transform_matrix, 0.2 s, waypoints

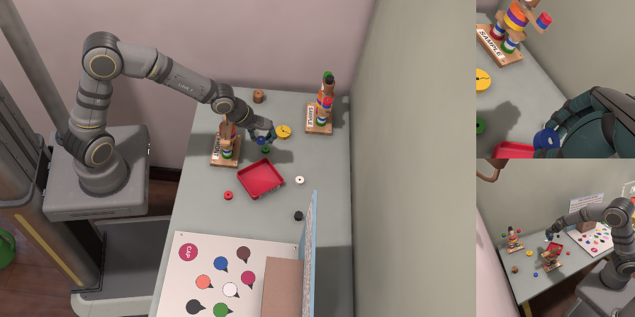R 523 63 912, 1 0 -100, 100 -9 1, 22, tips 13 21 105, 18 56 105, 3 56 106. Base. Camera 399 -717 1961, 4 56 -83, 100 -8 -1
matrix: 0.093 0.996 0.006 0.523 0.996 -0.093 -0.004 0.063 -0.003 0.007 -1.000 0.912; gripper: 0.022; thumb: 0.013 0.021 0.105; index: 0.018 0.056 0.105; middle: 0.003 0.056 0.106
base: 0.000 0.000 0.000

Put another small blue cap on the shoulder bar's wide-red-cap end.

matrix: -0.064 0.998 -0.002 0.495 0.998 0.064 0.005 0.115 0.005 -0.001 -1.000 0.942; gripper: 0.007; thumb: 0.013 0.029 0.103; index: 0.018 0.052 0.104; middle: 0.003 0.053 0.105
